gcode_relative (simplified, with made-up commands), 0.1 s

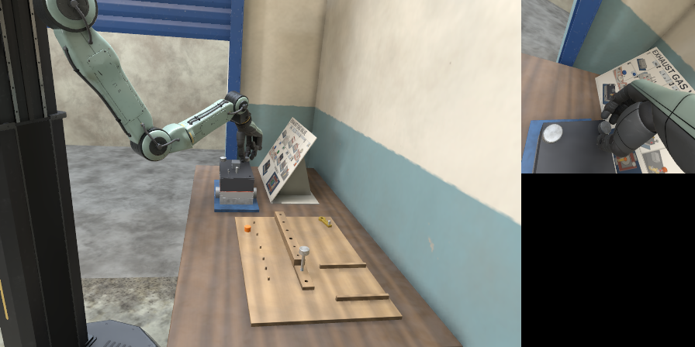R 394 554 940, 1 0 -100, 26 97 0, 30, tips 19 31 148, 31 80 150, 8 81 149, -13 48 80. Base. Camera 748 -782 1343, -20 92 -32, 97 23 7

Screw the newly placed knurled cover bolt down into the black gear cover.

G91 G1 X0.0 Y0.0 Z0.0 A0.0 B0.0 C7.9 S30.5
